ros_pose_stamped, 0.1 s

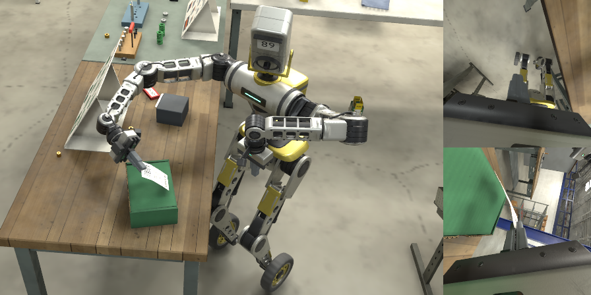R 590 -64 1029, 6 95 -29, -40 29 87, 0. L 347 219 1052, -18 0 -98, -3 -100 1, 0. Base. Camera 1387 927 2199, -59 -49 -65, -68 73 7
right_pose: {position: {x: 0.5899, y: -0.0645, z: 1.0295}, orientation: {x: -0.147, y: 0.790, z: 0.577, w: 0.148}}
right_gripper: {position: 0.0003}
left_pose: {position: {x: 0.3472, y: 0.2192, z: 1.0519}, orientation: {x: 0.996, y: -0.016, z: -0.088, w: 0.003}}
left_gripper: {position: 0.0000}
base: {forward: 0.0000, left: 0.0000, turn_left: 0.000}

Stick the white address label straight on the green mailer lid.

right_pose: {position: {x: 0.5901, y: -0.0640, z: 1.0265}, orientation: {x: -0.146, y: 0.790, z: 0.576, w: 0.149}}
right_gripper: {position: 0.0000}
left_pose: {position: {x: 0.3471, y: 0.2193, z: 1.0519}, orientation: {x: 0.996, y: -0.016, z: -0.088, w: 0.003}}
